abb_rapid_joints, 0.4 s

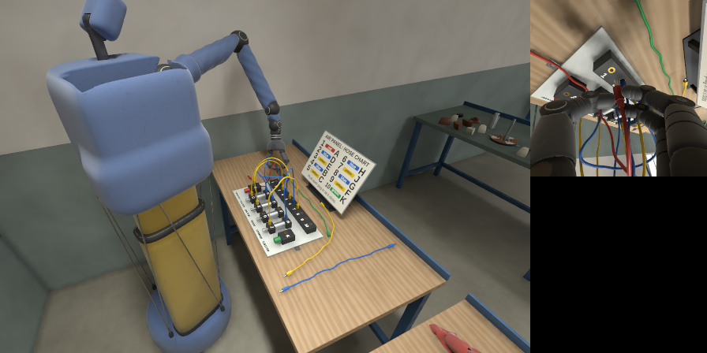R joints -45 109 -84 116 17 13 -118, -218 -666 978, -35 35 -87, -88 -44 18, 4, tips 0 -16 159, 15 13 162, -15 9 160. Torso joints 924. Base. Camera -1071 355 1847, 56 -60 -57, -74 -67 -2
MoveAbsJ [-44.6,108.9,-83.9,115.9,17.0,12.7,-118.2], vmax, fine, tool0;
g_MoveTo 4.4;
Set_thumb [0.0,-15.9,159.2];
Set_index [15.2,13.3,161.6];
Set_middle [-15.2,8.9,159.8];
Set_torso [923.9];
Set_base [0.0,0.0,0.0];

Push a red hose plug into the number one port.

MoveAbsJ [-44.2,106.1,-81.8,114.3,14.7,12.0,-118.6], vmax, fine, tool0;
g_MoveTo 1.3;
Set_thumb [0.0,-14.3,158.2];
Set_index [15.2,10.2,160.4];
Set_middle [-15.2,8.8,159.6];
